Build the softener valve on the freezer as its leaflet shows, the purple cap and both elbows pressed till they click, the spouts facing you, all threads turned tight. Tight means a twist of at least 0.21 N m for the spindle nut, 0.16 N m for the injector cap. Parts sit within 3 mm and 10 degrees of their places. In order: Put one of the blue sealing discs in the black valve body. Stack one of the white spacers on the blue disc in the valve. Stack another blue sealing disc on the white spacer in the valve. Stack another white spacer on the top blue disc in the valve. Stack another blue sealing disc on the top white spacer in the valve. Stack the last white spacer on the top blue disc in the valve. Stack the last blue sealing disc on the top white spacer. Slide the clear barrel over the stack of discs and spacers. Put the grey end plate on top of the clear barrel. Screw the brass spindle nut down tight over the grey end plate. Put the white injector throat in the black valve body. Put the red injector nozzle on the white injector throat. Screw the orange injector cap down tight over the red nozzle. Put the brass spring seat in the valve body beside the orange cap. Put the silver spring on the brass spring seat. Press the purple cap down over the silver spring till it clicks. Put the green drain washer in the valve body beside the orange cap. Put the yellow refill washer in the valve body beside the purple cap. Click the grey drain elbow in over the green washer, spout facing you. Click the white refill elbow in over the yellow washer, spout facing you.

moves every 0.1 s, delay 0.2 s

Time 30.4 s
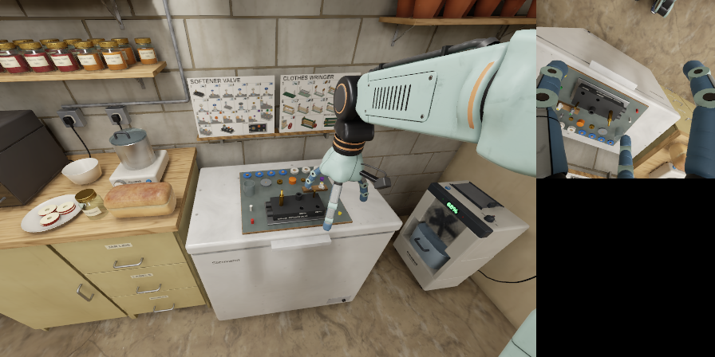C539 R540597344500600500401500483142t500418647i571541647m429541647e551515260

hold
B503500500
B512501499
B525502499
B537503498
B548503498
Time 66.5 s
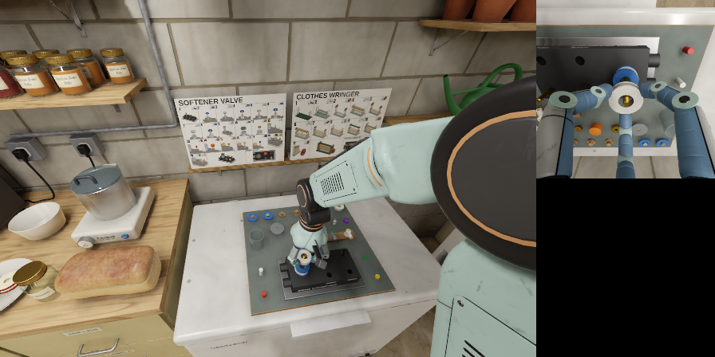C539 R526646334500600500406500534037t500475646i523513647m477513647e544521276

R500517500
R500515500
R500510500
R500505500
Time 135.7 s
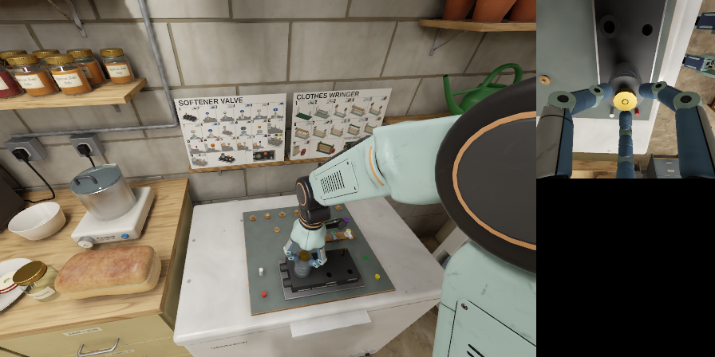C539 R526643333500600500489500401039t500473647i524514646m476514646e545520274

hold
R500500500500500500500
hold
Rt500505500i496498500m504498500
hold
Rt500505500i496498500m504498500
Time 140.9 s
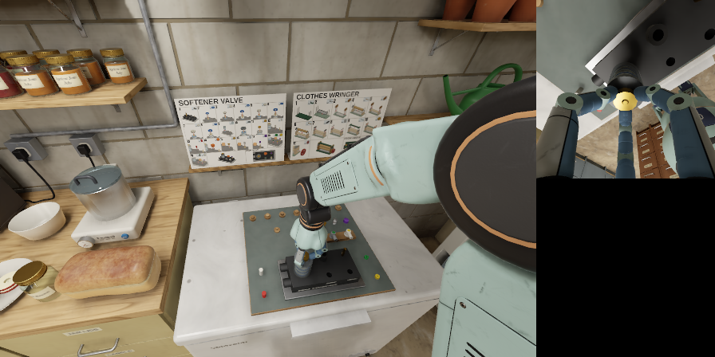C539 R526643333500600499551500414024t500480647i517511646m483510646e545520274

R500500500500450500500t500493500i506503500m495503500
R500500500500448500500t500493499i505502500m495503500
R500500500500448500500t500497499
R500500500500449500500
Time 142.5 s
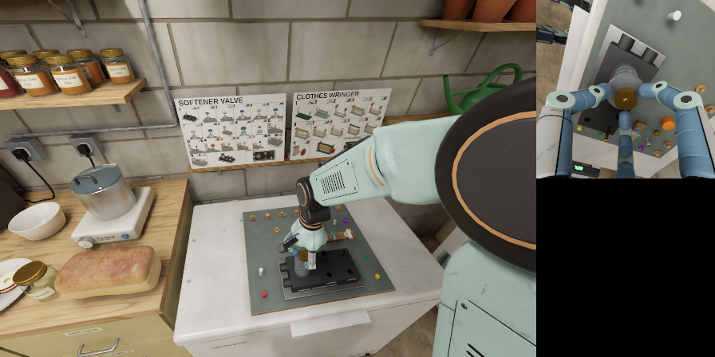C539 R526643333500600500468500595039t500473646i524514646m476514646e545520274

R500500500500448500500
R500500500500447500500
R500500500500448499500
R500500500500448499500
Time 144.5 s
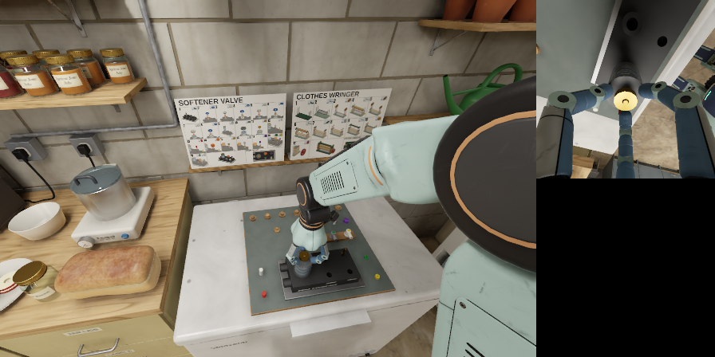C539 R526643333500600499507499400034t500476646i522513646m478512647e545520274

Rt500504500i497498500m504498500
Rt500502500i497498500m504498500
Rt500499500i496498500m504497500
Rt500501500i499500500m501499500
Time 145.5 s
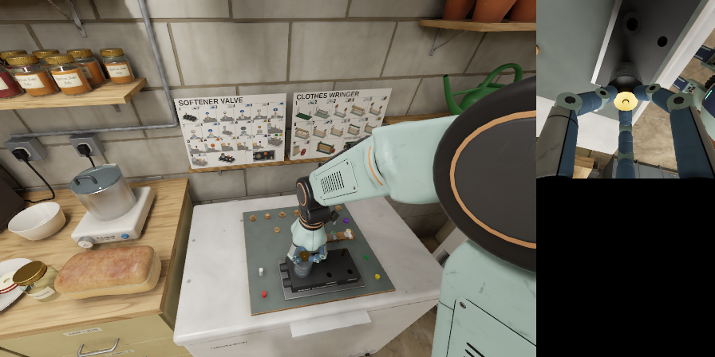C539 R526643333500600499507499400023t500480646i517510646m483510646e545520274

R500500500500546500500
R500500500500551500500
R500500500500553500500
R500500500500552500500
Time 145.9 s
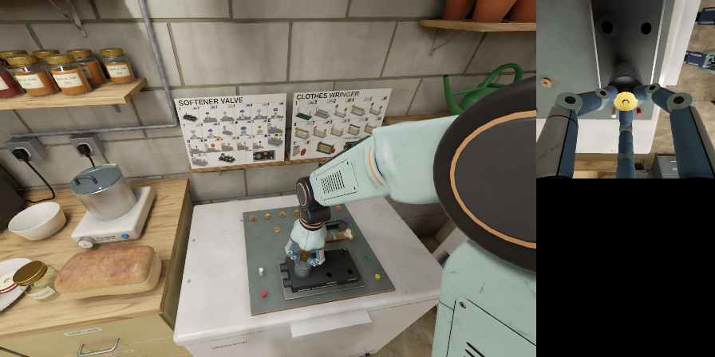C539 R526643334500600500450500414023t500480646i518509646m484510646e545520274

R500500500500553500500
R500500500500552500500
R500500500500552500500
R500500500500553500500
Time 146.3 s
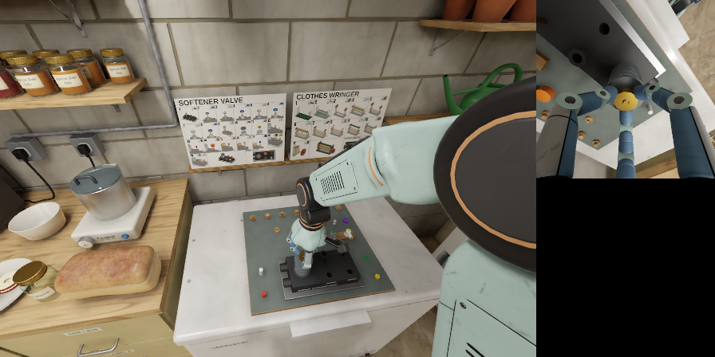C539 R526643334500600500404500473023t500480646i518509646m484510646e545520274

R500500500500553500500i487495494m512491493
R500500500500553500500
R500500500500552501500
R500500500500552501500
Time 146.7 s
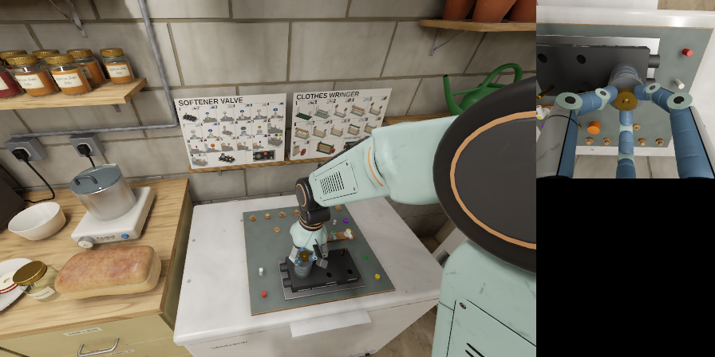C539 R526643334501600500413501549023t500480646i518509646m484510646e545520274

R500500500500552500500
R500500500500552500500
R500500500500552500500
R500500500500552500500
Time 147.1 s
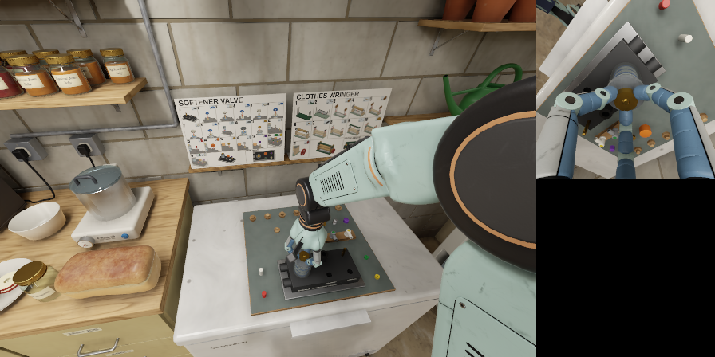C539 R526643333500600500472500596023t500480646i518509646m484510646e545520274

R500500500500552500500
R500500500500553501500
R500500500500552501500
R501500500500552500500i487496494m512490493
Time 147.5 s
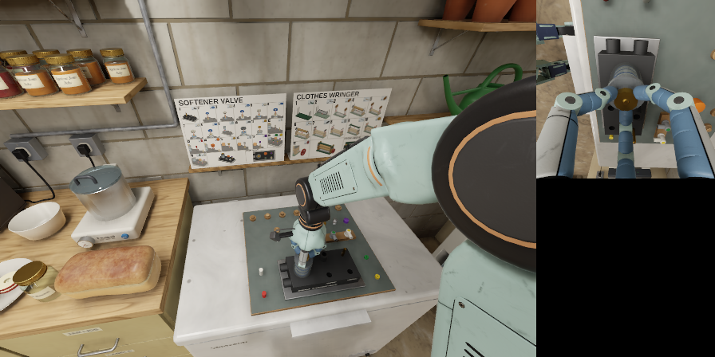C539 R526643333500600499548500588023t500480646i518509646m483510646e545520274

R500500500500552500500
R500500500500551500500
R501500500500552500500
R501500500500551500500
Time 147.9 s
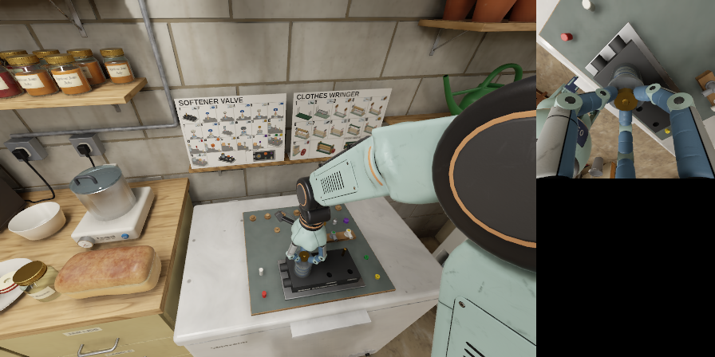C539 R526643333500600499596500529023t500480646i517510646m483510646e545520274

R500500500500552500500
R500500499500552499500
R500500499500552499500
R500500500500552500500
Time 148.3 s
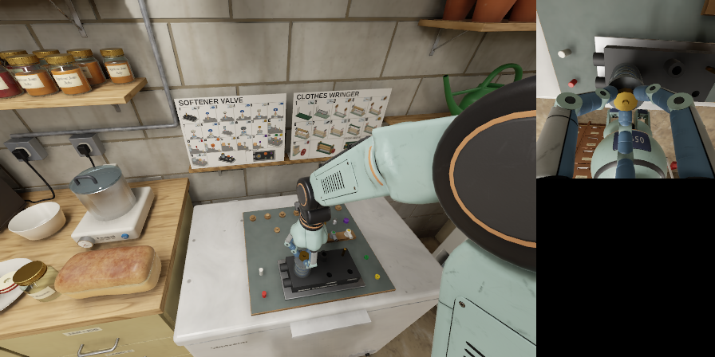C539 R526643333500600500589500454023t500480646i517510646m483509646e545520274

R500500500500540500500
R500500500500520500500
hold
hold
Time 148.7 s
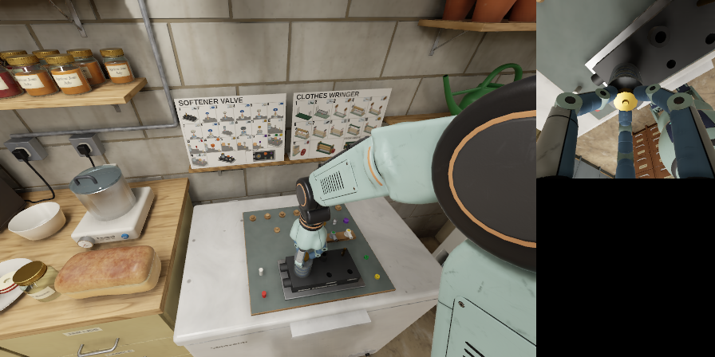C539 R526644334500600500551500414023t500480646i517510646m483509646e545520274

R500499499t500508497i491496496m510493495
R500499499500495500500t500503499i497499499m503498499
R500499500500477500500t500499500i501501500m499501500
R500499500500459500500t500497500i503502500m497502500
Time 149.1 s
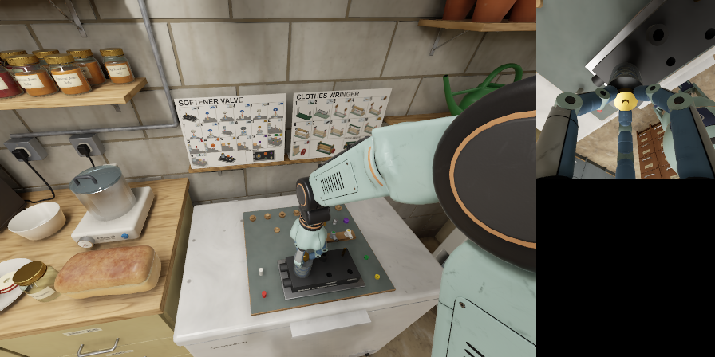C539 R526643333500600500552500415024t500480647i518510646m483509646e545520274

R500500500500450500500t500495500i504502500m496503500
R500500500500448500500t500494500i505503501m495504500
R501500500500448500500t500496500
R500500500500448500500
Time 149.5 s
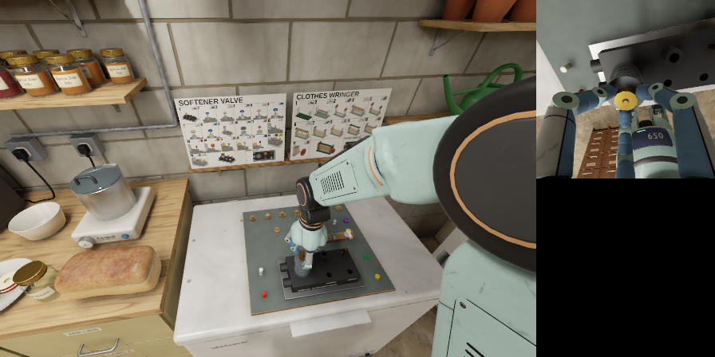C539 R526643333500600500595500467034t500474647i521513646m478512647e545520274

R500500500500448500500
R500500500500449500500
R500500500500449500500
R500500500500448500500
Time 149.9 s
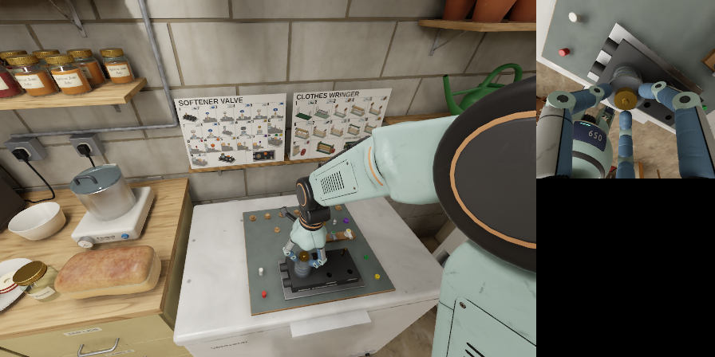C539 R526643333500600500590500543039t500473647i523514647m476514647e545520274

R500500500500448500500
R500500500500448500500
R500500500500448500500
R500500500500449500500
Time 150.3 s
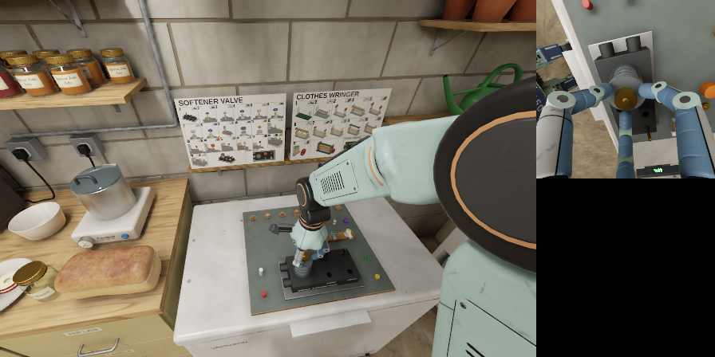C539 R526643333500600500534500594039t500473647i523514647m476514647e545520274

R500500500500448500500
R500500500500449500500
R500500500500448500500
R500500500500447500500
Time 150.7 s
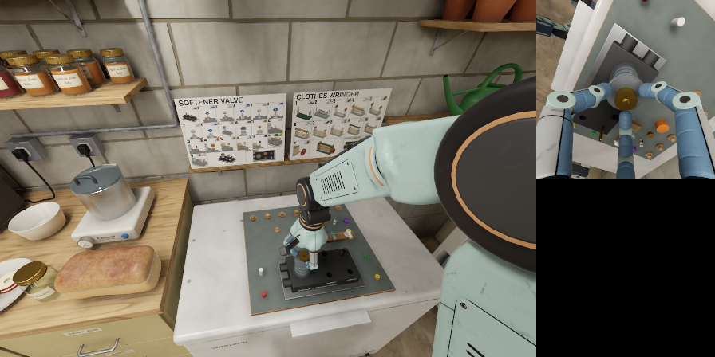C539 R526643333500600500460500592039t500473647i523514647m476514647e545520274

R500500500500448499500
R500500500500447499500
R500500500500449500500
R500500500500448500500
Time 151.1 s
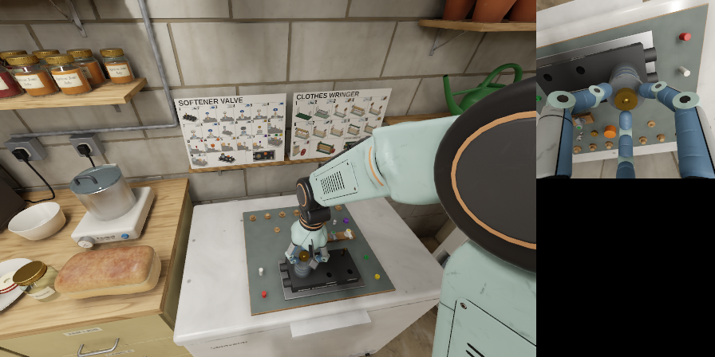C539 R526643333501600500407501537039t500473647i523514647m476514647e545520274

R500500500500448500500
R500501500500448500500
R500501500500448500500
R500500500500448500500
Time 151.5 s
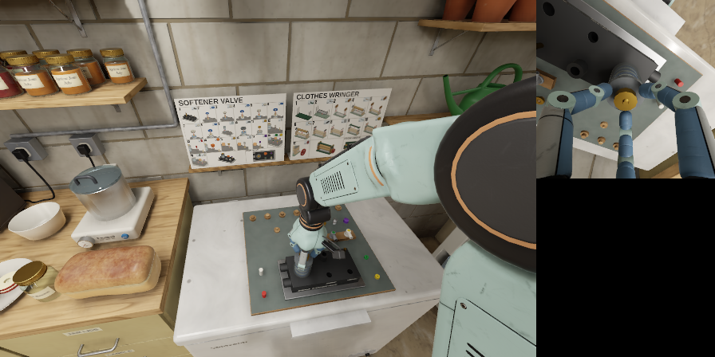C539 R526643333500600500408500461039t500473647i523514647m476514647e545520274

R500499500500448500500
R500500500500448500500
R500500500500447500500
R500500500500451500500
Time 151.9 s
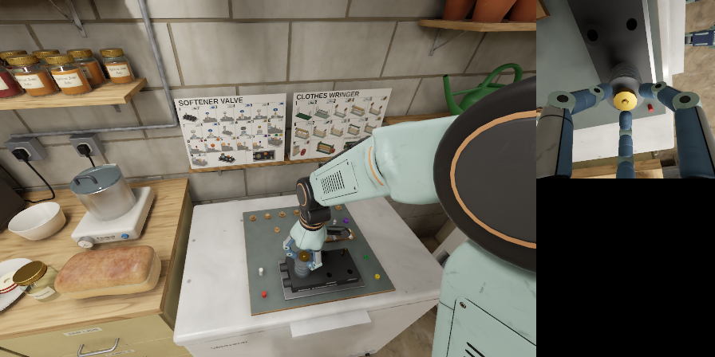C539 R526643333500600499461499408039t500473647i523514647m476514647e545520274

R500500500501470500500
R500500500501490500500
R500500500500498500500
hold
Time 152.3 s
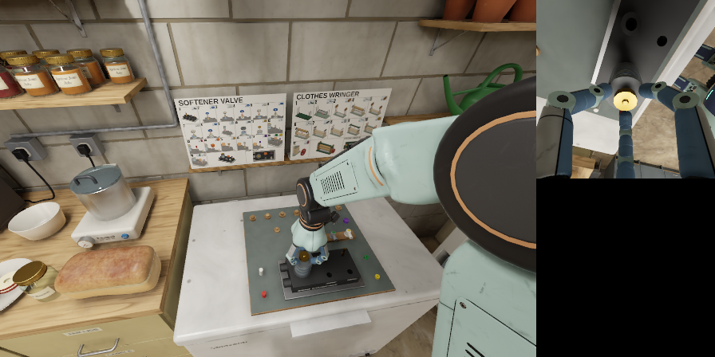C539 R526643333500600500507500400039t500473647i523514647m476514647e545520274

hold
Rt500505500i495497500m505497500
hold
Rt500505500i495497500
Rt500505500i495497500m505497500
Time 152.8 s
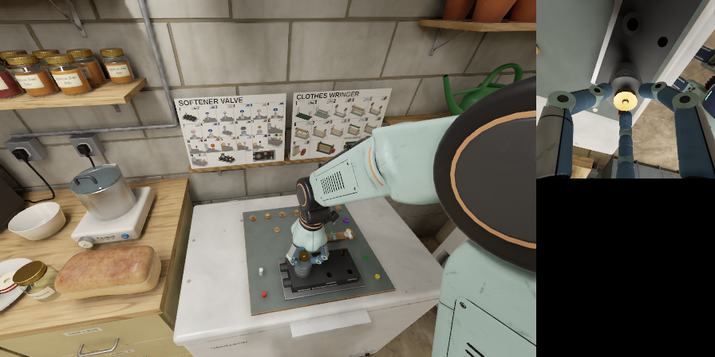C539 R526643333500600500508500400034t500475647i521513647m478513647e545520274

Rt500505500i495497500m505497500
Rt500500499i499499500m502499500
Rt500508497i490494495m510494495
Rt500515492i481489488m519489488
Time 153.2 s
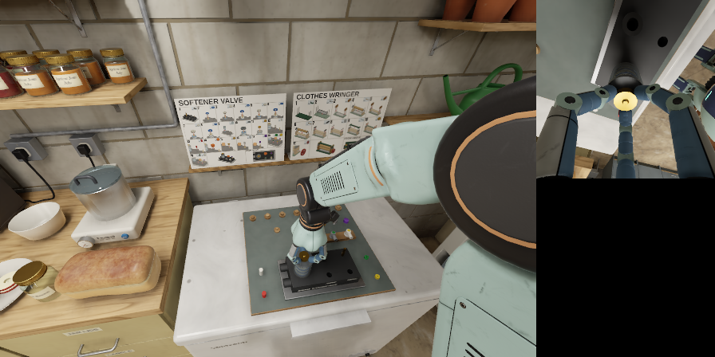C539 R526643333500600500508500400026t500478647i517510648m482511647e545520274

R500500501500504500500t500521489i474485482m525486483
R500500501500522500500i475485483
R500499500500542500500m524487485
R500499500500551500500t500519491
R500499500500552500500
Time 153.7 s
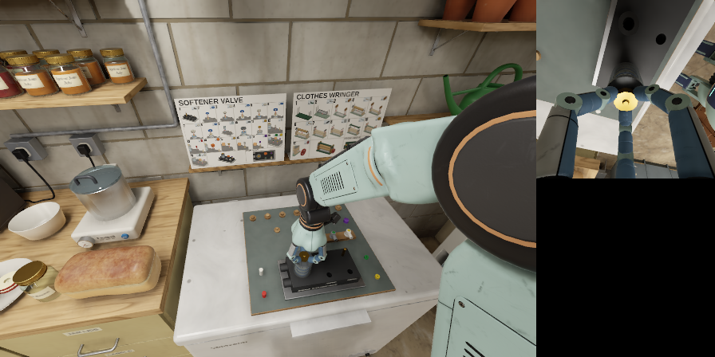C539 R526644334500600500485500401022t500481646i516510646m483509646e545520274

R500499500500553500500
R500499500500554500500
R500499500500553500500
R500499500500552500500
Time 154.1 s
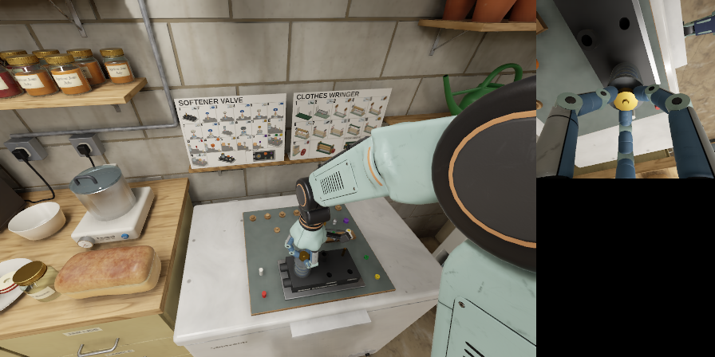C539 R526644334500600500420500440022t500481646i516510646m483509646e545520274

R500499500500552500500
R500499500500553500500
R500499500500554500500
R500499500500554501500
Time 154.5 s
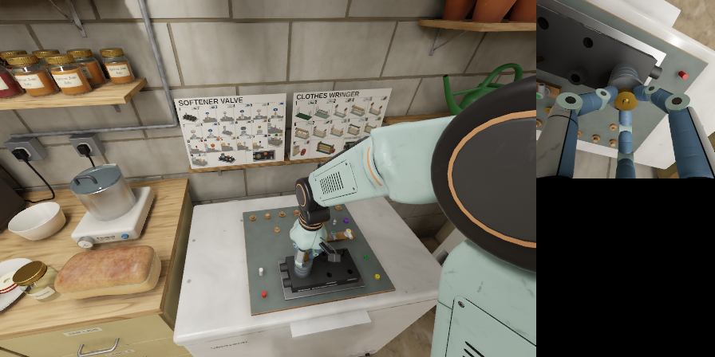C539 R526644334501600500401501514022t500481646i516509646m483509646e545520274

R500499500500553501500
R500499500500552500500
R500499500500553500500
R500499500500554500500
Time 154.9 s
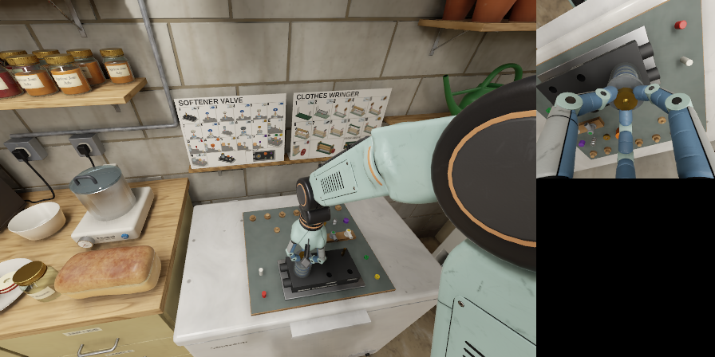C539 R526644334500600499440500580022t500481646i517509646m484510646e544520274

R500499500500552500500i473488483m521486486
R500499500500550500500t500519490i472491483m519483486
R501499500501531500500i471496484m518479485
Ri471498485m516476486
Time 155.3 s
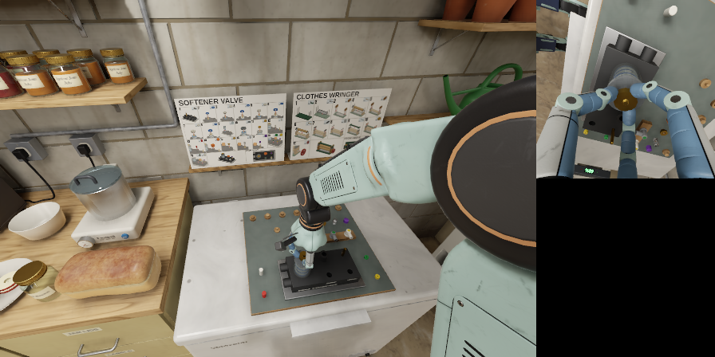C539 R526644333500600499514501599022t500481646i518502645m488515645e545520274

Ri470500485m515475486
Rm514474486
R501499501500503500500i469501484m514473485
R501499500500520500500
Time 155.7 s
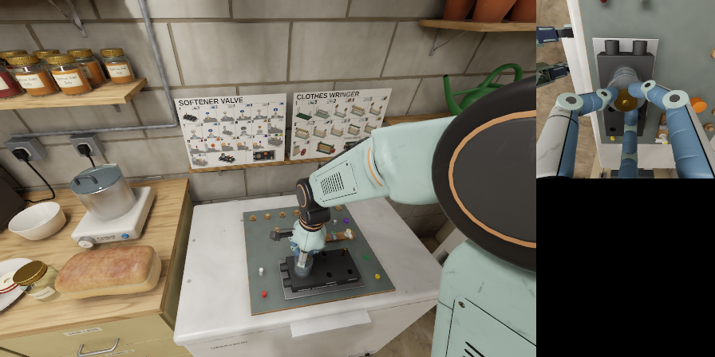C539 R526644333500600500532500595021t500482646i518502645m488515645e545520274

R501499500500534500500t501518490i469502484m514472485
R501499500500526500500t501518490i469503484
Rt501518490i468504484m514471484
Rt501518490i468505484m513470484
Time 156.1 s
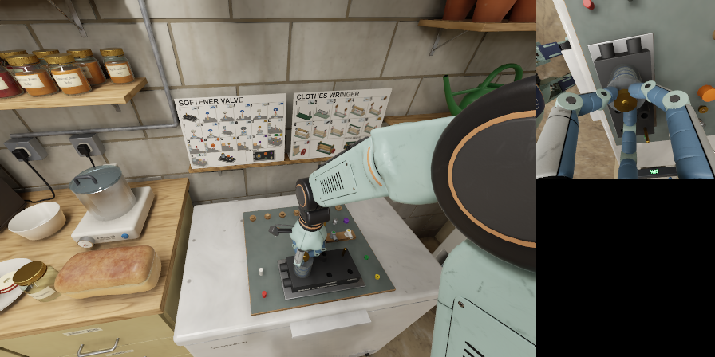C539 R526644334500600500559500581021t500481646i518503645m487515645e545520274

Rt501518491m513469484
Rt501514493i475502488m513477488
R502498500t500505498i492499497m505493497
R502497500t500499500i501500500m501502500
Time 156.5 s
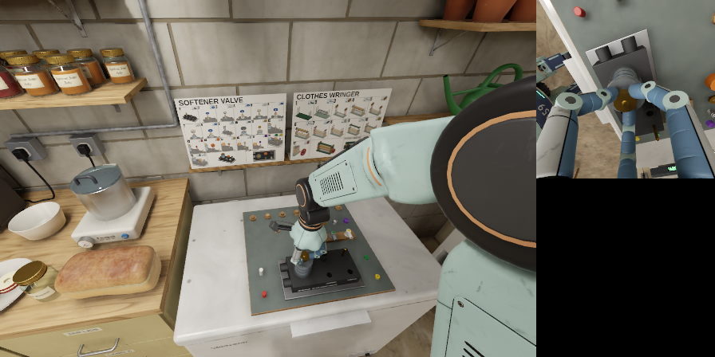C539 R526644334500600500562500578022t500481645i517503645m485513646e545520274

Rt500497500i502502500m498503500
R500495500500500500500t500496500i503504500m496503500
R498488500500496500500t500492500i507508500m492501500
R495483500500492500500t500494500i506511500m493499500
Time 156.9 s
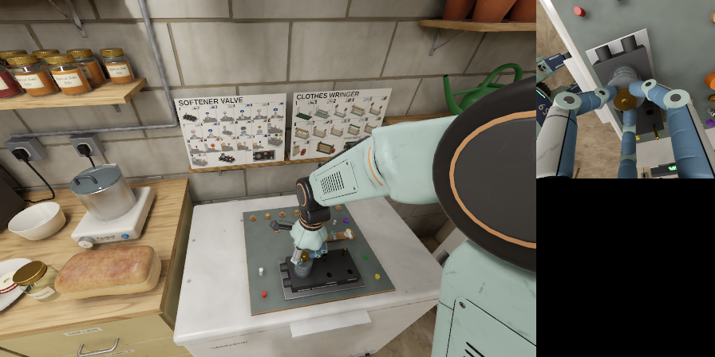C539 R526643334500600500562500578028t500478646i521503646m485516646e545520274

R491485499500487500500i503508501m494498501
R488491500500483500500
R487496502500482500500
R487498502499482500500i499500500
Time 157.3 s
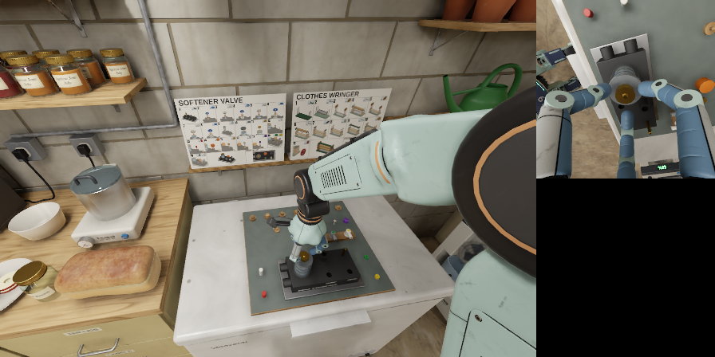C539 R523637334500600500550500587041t500472646i526513646m477515646e545518270

R487500501499481500500i499500500
R486501501500481500500t500500501
R486502500500482500500
R487503501500482500500
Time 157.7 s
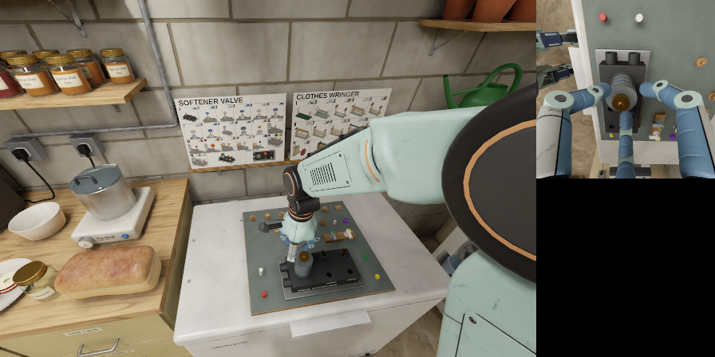C539 R518636334500600499524500597041t500471646i525514647m476515647e543519272

R487504501500481500500
R487504501500481500500
R487505501500482500500
R488505501500482501500
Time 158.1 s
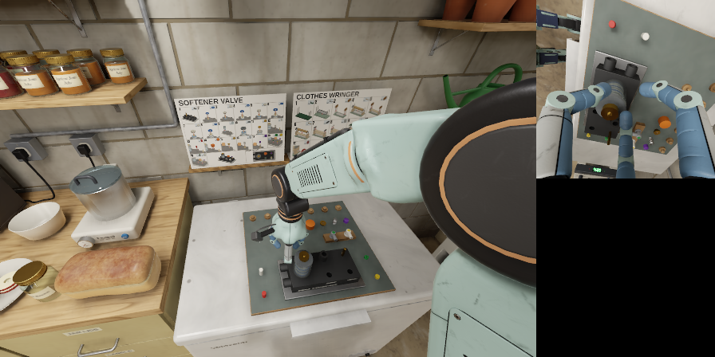C539 R512638334501600500496501600041t500471647i525514647m476515647e541520274

R488506501500482501500
R488507501500482500500
R488507501500482500500
R488507501500482500500
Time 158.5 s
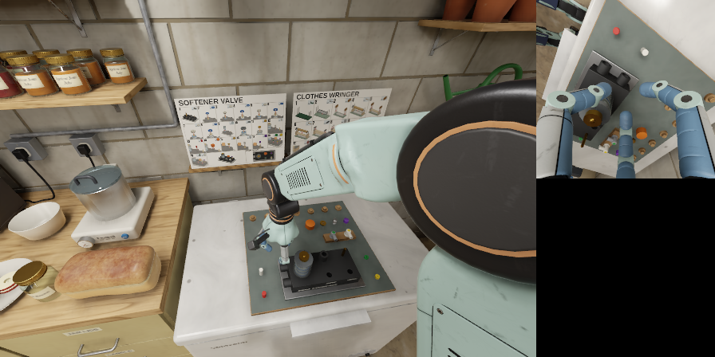C539 R506640335500600500470501595041t500471647i525514647m476515647e538522277

R489508501500482500500
R490509501500482500500
R490510501500481500500
R490510500500481500500
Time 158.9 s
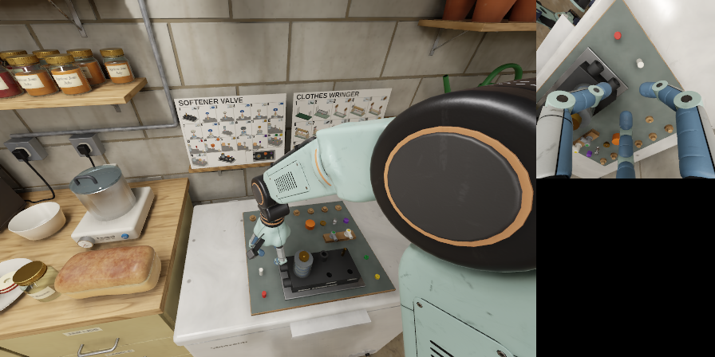C539 R502643335501600500445501584041t500471647i525514647m476515647e535524279

R491510500500482501500
R492511501500482501500
R492511501500481500500
R493512500500481500500
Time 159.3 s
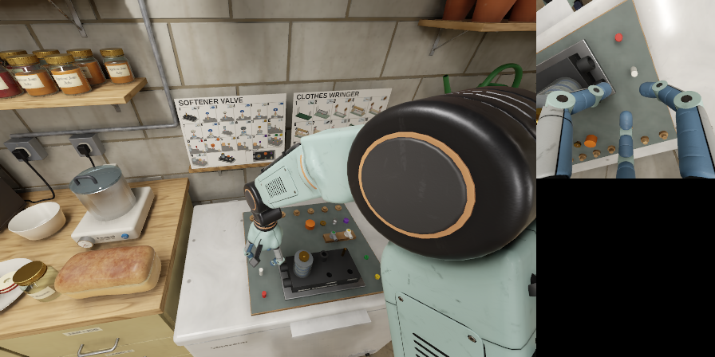C539 R498648335500600499424501565041t500471647i525514647m476515647e532526282

R494514500500482500500
R496515501500484500500
R498516501500489500500
R499515500501494500500
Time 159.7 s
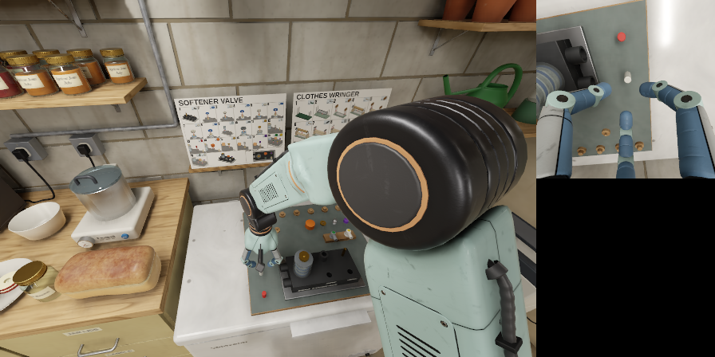C539 R495654335501600499409501542041t500471647i525514647m476515647e529529286

R500510499
R500503500
hold
R500500500
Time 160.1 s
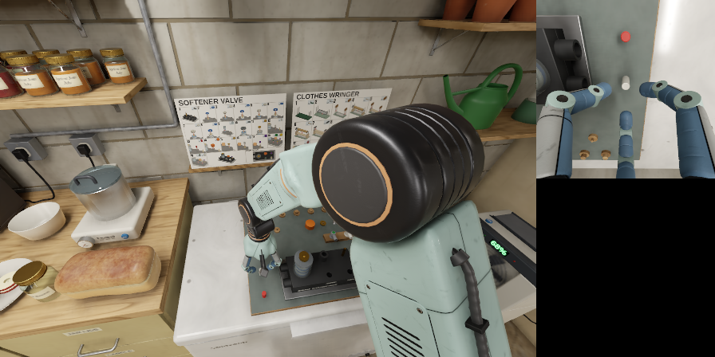C539 R494659335501600500406501534041t500471647i525514647m476515647e527531288

R500501500t500506500i495498500m505497500
R500506500
R500512500t500506500i495498500m505497500
R500518500t500502499i499499499m502498499
R500521500t500505498i494497498m506496498
